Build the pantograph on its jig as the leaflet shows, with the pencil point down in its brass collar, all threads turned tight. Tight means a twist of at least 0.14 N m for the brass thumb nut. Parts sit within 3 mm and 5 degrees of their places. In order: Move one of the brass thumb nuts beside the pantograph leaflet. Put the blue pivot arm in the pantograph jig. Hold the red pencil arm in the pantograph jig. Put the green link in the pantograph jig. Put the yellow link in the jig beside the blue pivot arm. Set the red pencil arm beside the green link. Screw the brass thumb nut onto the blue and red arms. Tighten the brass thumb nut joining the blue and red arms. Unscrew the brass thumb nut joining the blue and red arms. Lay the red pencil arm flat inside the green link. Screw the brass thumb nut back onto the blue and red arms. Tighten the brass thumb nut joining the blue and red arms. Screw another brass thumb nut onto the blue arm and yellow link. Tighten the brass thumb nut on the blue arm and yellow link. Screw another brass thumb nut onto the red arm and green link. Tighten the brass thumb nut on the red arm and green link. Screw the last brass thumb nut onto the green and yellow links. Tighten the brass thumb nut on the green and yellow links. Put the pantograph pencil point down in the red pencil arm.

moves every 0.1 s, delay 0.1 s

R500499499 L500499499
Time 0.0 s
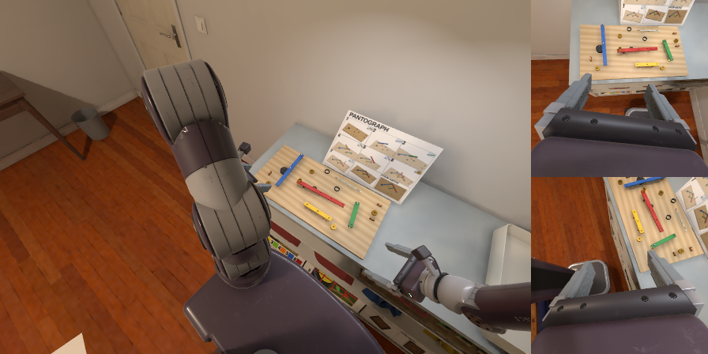C554 R579659292460573555571487569094e591550249 L493648357549573547565504424094e475541309 E544554

R500502499 L500502499
R500508499e500509500 L500508499e500509500
R500517500e500517500 L500517499e500517500
R500524500e501524501 L500524499e499524502
R500526499e503526502 L500526500e498525504
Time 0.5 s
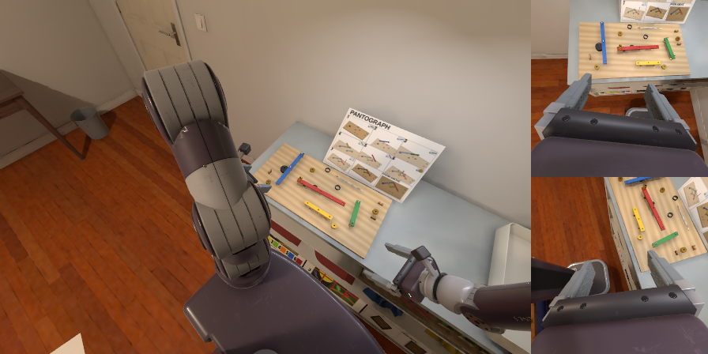C554 R579660292460573555571487569094e591549250 L493649357549573547565504424094e475540309 E544554

R500525499e502525501 L500524500e499525502
R500522499e500523500 L500522499e500523499
R500521499e499522499 L500521499e501522498
R499517499e496519498 L500517499e502520496
R499510499e496512497 L500509499e503512495
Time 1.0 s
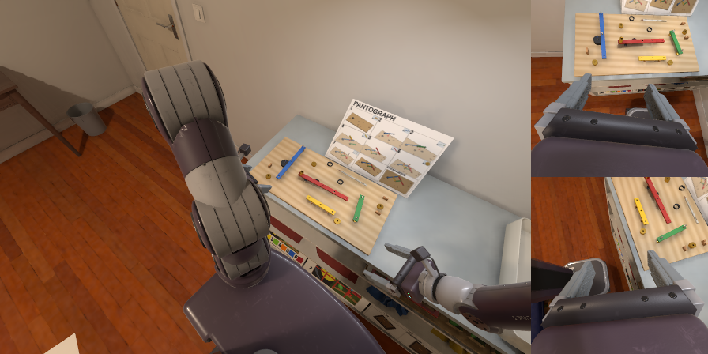C554 R579660292460573555571487569094e592549250 L493649357549573547565504424094e474540310 E544554

hold
L500500499
hold
hold
hold
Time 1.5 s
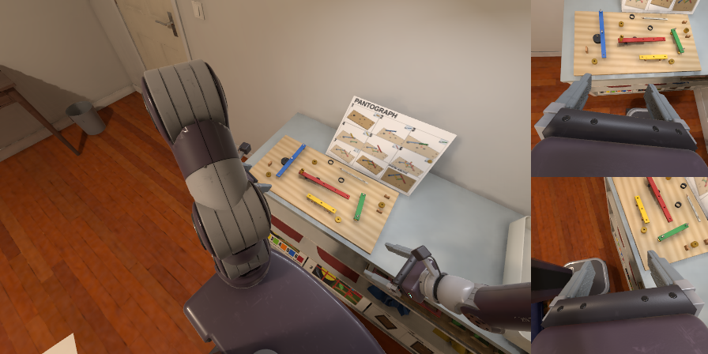C554 R579659292460573555571487569094e591550249 L493648357549573547565504424094e475541309 E544554

E490501
E465504
E435507
E413509
E413509
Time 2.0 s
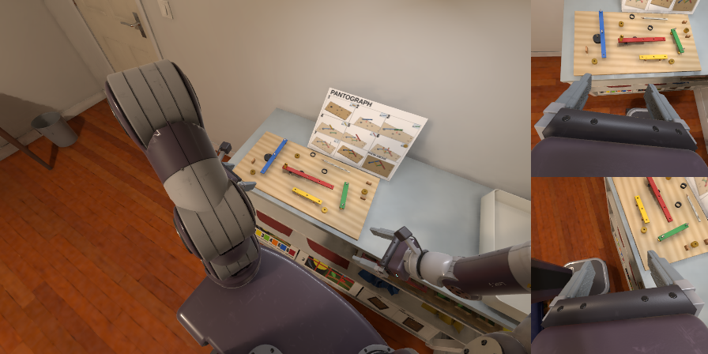C555 R569659304452573548559487580094e587549263 L474648354542573554576504435094e463541304 E535555

E435507
hold
hold
hold
hold
